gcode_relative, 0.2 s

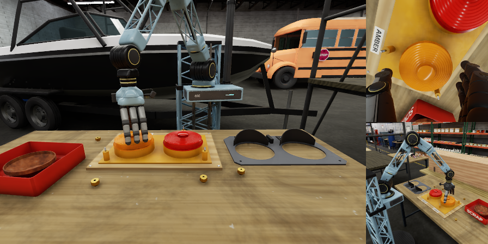R 559 -389 84, 2 0 -100, 96 27 2, 152, tips 0 -97 174, 30 90 178, 0 93 176, -30 90 178. Base. Camera 1264 -262 341, -95 10 -31, 11 99 -1

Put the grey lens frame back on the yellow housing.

G91 G1 X0.1 Y0.1 Z19.6
M100 (thumb) 0.0 2.1 0.8
M100 (middle) 0.0 -1.9 0.1
